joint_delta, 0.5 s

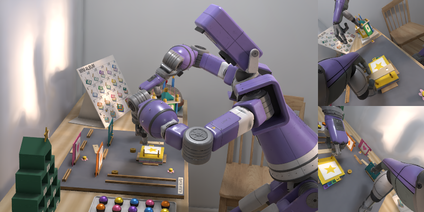R joints 136 54 -90 127 74 -70 53, 481 -104 172, 0 0 -100, 91 42 0, 96, tips 15 -12 123, 23 103 125, 6 106 126, -10 40 66. L joints 98 49 -58 105 101 -77 -35, 475 112 93, -5 0 -100, -6 100 0, 9, tips 18 -30 107, 19 -62 108, 7 -45 62, -10 -43 55. Torso joints 329. Base. Camera 365 1854 763, 4 -96 -28, -100 -5 6

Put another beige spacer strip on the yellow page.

Rt500500500i500502499m500500500r500500500 L483496495494496506479491t500490495i501510495m500500501r500500500 B500500500
